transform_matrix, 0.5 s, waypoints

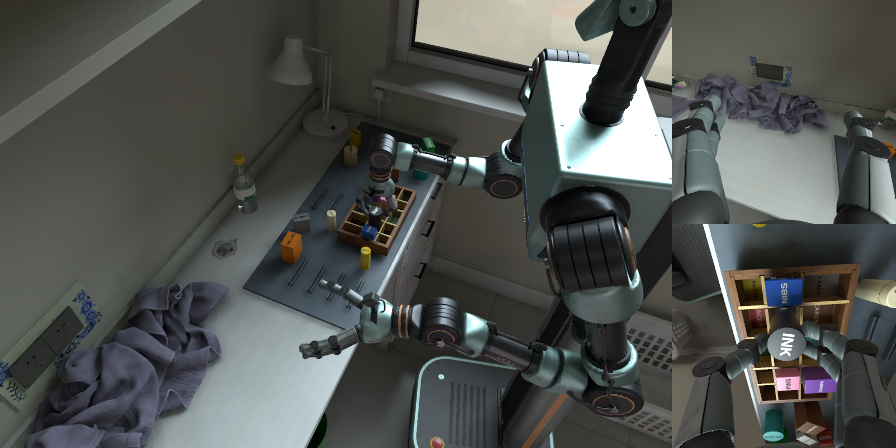R 429 -280 103, 2 -2 -100, 97 -25 2, 32, tips 0 -24 145, 12 26 147, -12 25 146. L 481 247 354, 98 0 -19, 0 -100 0, 126, tips 0 75 145, 12 -74 147, -12 -74 147. Base. Camera 337 761 1210, 13 -65 -74, -98 -19 -1
right matrix: 0.246 0.969 0.020 0.429 0.969 -0.245 -0.018 -0.280 -0.012 0.024 -1.000 0.103; gripper: 0.032; thumb: 0.000 -0.024 0.145; index: 0.012 0.026 0.147; middle: -0.012 0.025 0.146
left matrix: 0.192 -0.003 0.981 0.481 0.002 -1.000 -0.003 0.247 0.981 0.002 -0.192 0.354; gripper: 0.126; thumb: 0.000 0.075 0.145; index: 0.012 -0.074 0.147; middle: -0.012 -0.074 0.147
base: 0.000 0.000 0.000

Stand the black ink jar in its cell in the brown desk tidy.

right matrix: 0.246 0.969 0.022 0.429 0.969 -0.246 -0.019 -0.281 -0.013 0.026 -1.000 0.068; gripper: 0.017; thumb: 0.000 -0.014 0.142; index: 0.012 0.017 0.145; middle: -0.012 0.017 0.145
left matrix: 0.192 -0.003 0.981 0.482 0.003 -1.000 -0.003 0.247 0.981 0.003 -0.192 0.354
